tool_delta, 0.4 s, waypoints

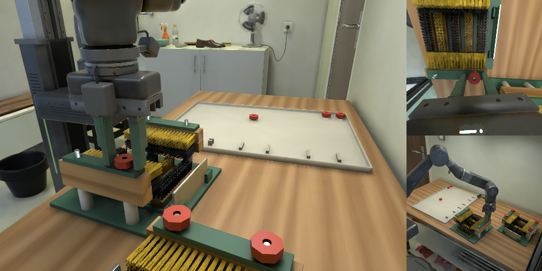R -114 180 357, 0 100 0, 95 0 -30, 38. Base. Camera 301, 0 38 92, 100 1 0

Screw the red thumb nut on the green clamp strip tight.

R500500500500500470500
